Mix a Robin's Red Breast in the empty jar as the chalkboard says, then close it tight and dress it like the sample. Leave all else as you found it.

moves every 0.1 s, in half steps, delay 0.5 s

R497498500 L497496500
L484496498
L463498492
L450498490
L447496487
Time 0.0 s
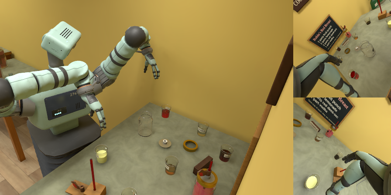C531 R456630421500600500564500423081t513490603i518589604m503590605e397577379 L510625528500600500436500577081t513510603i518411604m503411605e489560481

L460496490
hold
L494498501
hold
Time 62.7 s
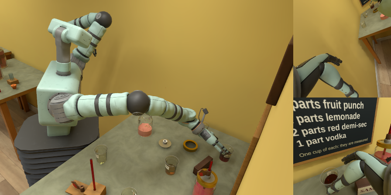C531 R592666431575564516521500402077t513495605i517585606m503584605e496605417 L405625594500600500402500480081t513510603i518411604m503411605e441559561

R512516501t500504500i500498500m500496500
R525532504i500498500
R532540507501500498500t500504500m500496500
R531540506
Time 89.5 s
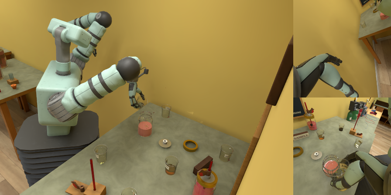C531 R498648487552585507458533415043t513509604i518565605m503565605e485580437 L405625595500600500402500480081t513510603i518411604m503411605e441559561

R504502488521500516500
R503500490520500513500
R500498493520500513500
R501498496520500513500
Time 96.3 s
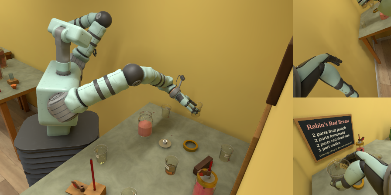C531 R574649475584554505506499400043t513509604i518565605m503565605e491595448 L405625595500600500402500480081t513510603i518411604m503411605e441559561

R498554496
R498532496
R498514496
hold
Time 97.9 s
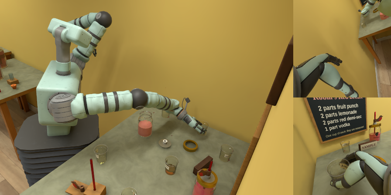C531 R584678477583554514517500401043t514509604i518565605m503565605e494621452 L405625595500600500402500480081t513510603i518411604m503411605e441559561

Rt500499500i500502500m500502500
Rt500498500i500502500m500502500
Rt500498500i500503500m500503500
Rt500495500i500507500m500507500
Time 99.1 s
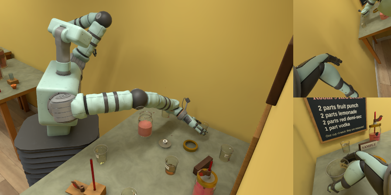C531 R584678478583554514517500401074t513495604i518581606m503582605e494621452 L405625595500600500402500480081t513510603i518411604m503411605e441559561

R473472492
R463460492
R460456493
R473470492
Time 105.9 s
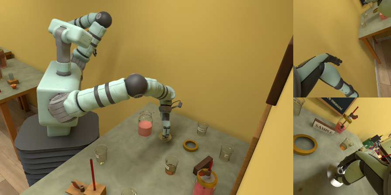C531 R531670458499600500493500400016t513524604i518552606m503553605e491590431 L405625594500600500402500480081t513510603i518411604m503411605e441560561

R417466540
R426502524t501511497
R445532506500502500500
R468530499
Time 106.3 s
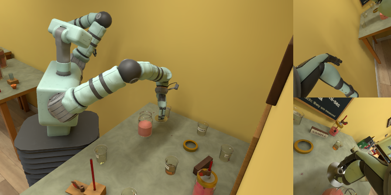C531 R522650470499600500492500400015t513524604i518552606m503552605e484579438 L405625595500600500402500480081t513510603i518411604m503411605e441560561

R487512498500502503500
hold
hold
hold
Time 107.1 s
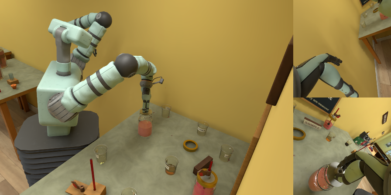C531 R506651476499600500489500401015t513525604i519552606m504552605e483577439 L405625595500600500402500480081t513510603i518411604m503411605e441560561

R497506498
R497506498
R498506496
R500504497501500498500
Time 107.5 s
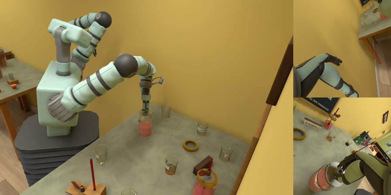C531 R506653476501600500490500401015t513525604i519552606m504552605e483577439 L405625595500600500402500480081t513510603i518411604m503411605e441560561

R498502499t502510497i499491497
R497500498
hold
Rt502508498i499493498
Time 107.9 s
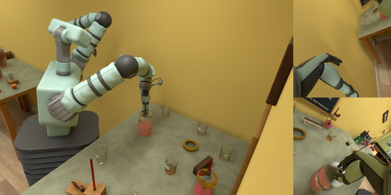C531 R506655476501600499489500401015t513525604i519552606m504552605e484578439 L405625595500600500402500480081t513510603i518411604m503411605e441560561

Rt501507498i499494498
hold
Rt501505499i499495499m500498500
Rt500502500i500498500m500499500
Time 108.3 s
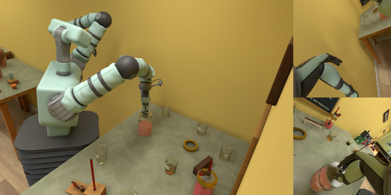C531 R506655476502600500489500401015t513524604i519552606m504552605e484579439 L405625595500600500402500480081t513510603i518411604m503411605e441560561

Rt500499500i500501500m500501500
Ri500501500m500502500
Rt500499500i500502500m500503500
Rt500498500i500502500m500503500
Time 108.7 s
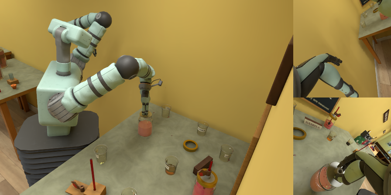C531 R506655476502600500489500401015t513524604i518552606m504552605e484579439 L405625595500600500402500480081t513510603i518411604m503411605e441560561

Rt500495500i500507499m500506500
Rt500489500i500513499m500511500
Rt500489500i499513499m500512500
Rt500493500i499508500
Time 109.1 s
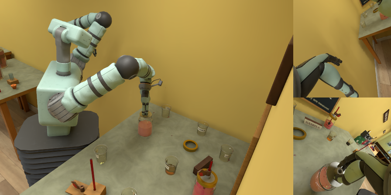C531 R506655476502600500489500401019t513522604i519554606m504554606e484579439 L405625595500600500402500480081t513510603i518411604m503411605e441560561

hold
hold
hold
hold
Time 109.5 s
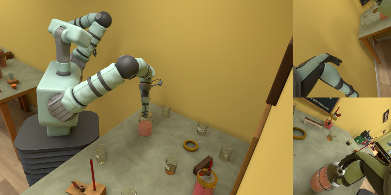C531 R506655476502600500489500401037t513514605i518565605m504563606e484579439 L405625595500600500402500480081t513510603i518411604m503411605e441560561

hold
R497488498e499494502 L497488498e496488495
R497472498e492476504 L495474496e490468487
R495456496e485460506 L494458495501500498500e486452482
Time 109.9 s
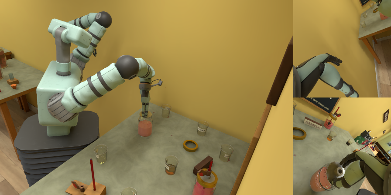C531 R506655476502600500489500401044t513511604i518568606m504568606e484579439 L405625595500600500402500480081t513510603i518411604m503411605e441560561

R495448496e485454506 L494448495e487448478
R497442498e482450507 L497442498e486446472
R500448497e484454508 L500446497e488450476
R501454498e488458506 L501454498e493456482
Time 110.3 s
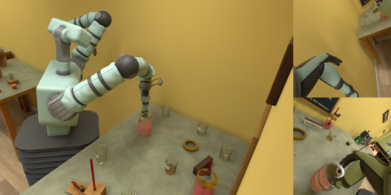C531 R506652476502600500489500401044t513511604i518568606m504568606e483576439 L405622595500600500402500480081t513510603i518411604m503411605e439556560

R501462498e491464506 L501460498e494460488
R500464497e494466505 L501462498e494460491
R498460499e491462506 L500458497e494458488
R498462499e492464507 L500460497500500500500e493458490
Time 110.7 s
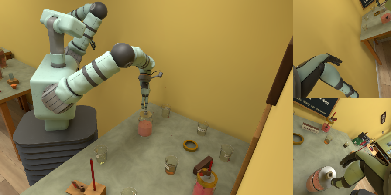C531 R505640476502600500489500401044t513511604i518568606m504568606e479565440 L404611594500600500402500480081t513510603i518411604m503411605e436544555

R498474496e500472507 L500472497e498462499
R500490497e501486506 L500486497e502480501
Le501496498
hold
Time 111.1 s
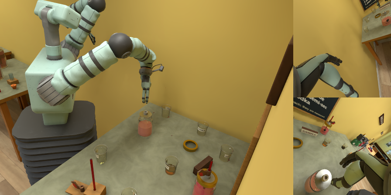C531 R505632476502600500489500401044t513511604i518568606m504568606e477556441 L404602595500600500402500480081t513510603i518411604m503411605e434535552

hold
hold
L495496496500500500500
L494496498500498500500
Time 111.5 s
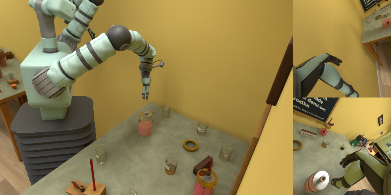C531 R505630476502600500489500401044t513511604i518568606m504568606e477552442 L404599595500600500402500480081t513510603i518411604m503411605e434530552

L494492501499496502500
L494490501498490503500
L493486502499484504500e514508495
L491482506499480504500e520512497
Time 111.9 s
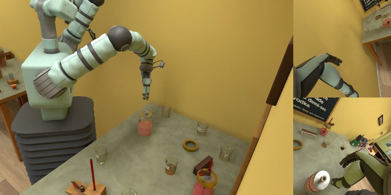C531 R506629476502600500489500401044t513511604i518568606m504568606e477552442 L405599595500600500402500480081t513510603i518411604m503411605e434530552

L487478508498474506500e520514497
L486476509498468506500e524518495
L487470510500462507500e528522493
L487464510500458507500e532526491
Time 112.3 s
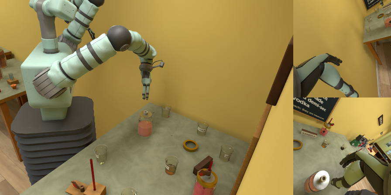C531 R506629476502600500489500401044t513511604i518568606m504568606e477552442 L404597595498600499404497473081t513510603i518411604m503411605e435531551

L488458509502454507500e533528493
L491454508504450505500e536534492
L496448509506446502500e539538492
L498444509510442500500e540544490
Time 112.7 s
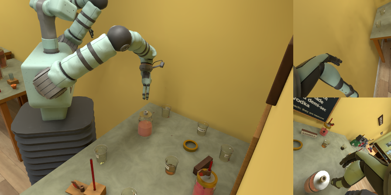C531 R506629476502600500489500401044t513511604i518568606m504568606e477552442 L401593598493600496413492451081t513510603i518411604m503411605e440535551

L504438508514440498500e540546490
L512434504516440495500e541552489
L520428500522438491500e541558489
L531426496528440486500e541566489
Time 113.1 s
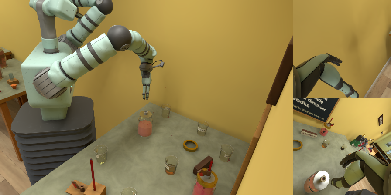C531 R506629476502600500489500401044t513511604i518568606m504568606e477552442 L400583601491600496438491422081t513510603i518411604m503411605e447542549

L542422491533442483500e540570487
L552422487538444479500e538576486
L566424479545450474500e535582484
L579428472549456469500e531588486
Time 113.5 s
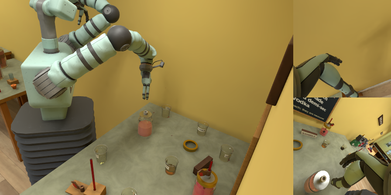C531 R506629476502600500489500401044t513511604i518568606m504568606e477552442 L403569602495600505480504402081t513510603i518411604m503411605e456553547

L593434463552464464500e526590482
L611442453556474459500e519596482
L638448434563494460500e515614486
L657452408569530482500e507610498
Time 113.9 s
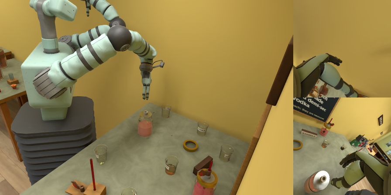C531 R506629476502600500489500401044t513511604i518568606m504568606e477552442 L415552601502594533524532408081t513510603i518411604m503411605e464568544

L632452395570558530500e500572520
L580442388576558575500e499526544
L545440378591538602500e496494562
L536454369609516615500e493486570
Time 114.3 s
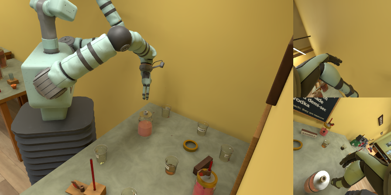C531 R506629476502600500489500401044t513511604i518568606m504568606e477552442 L441538592516569571551556435081t513510603i518411604m503411605e468590541

L544482363624498621500e488484576
L556518359637480624500e484486578
L567554365651464625500e478484579
L573594380662452620500e472482577
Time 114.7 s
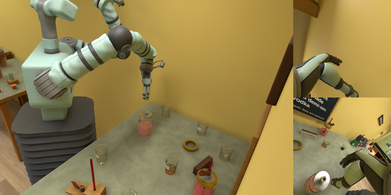C531 R506629476502600500489500401044t513511604i518568606m504568606e477552442 L463526568524530592493595471081t513510603i518411604m503411605e468598549

L577634405670448616500e467482580
L574674436676452616500e462480577
L562700461662466610500e465474563
L541694473606488595500e478448529
